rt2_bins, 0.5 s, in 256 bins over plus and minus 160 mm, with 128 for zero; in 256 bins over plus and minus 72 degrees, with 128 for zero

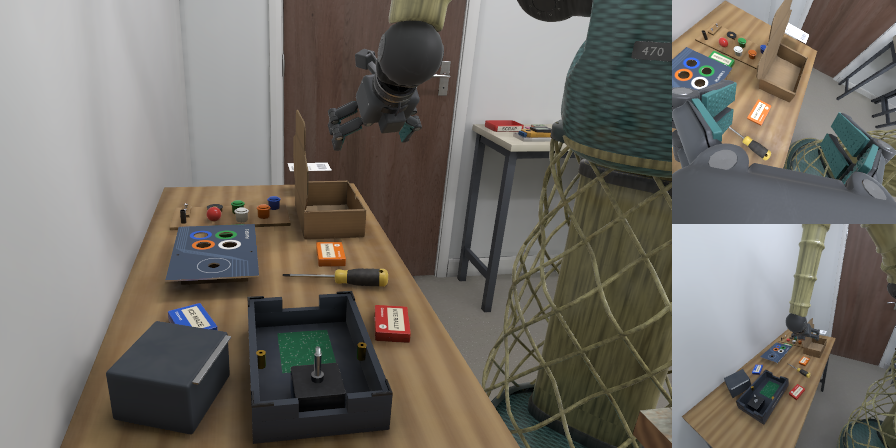R 484 -359 288, -46 -60 -65, -83 55 8, 112. Base. Camera 1232 181 495, -72 -58 -38, -64 77 3

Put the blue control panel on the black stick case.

0 98 164 106 132 127 86 0 128 128 128
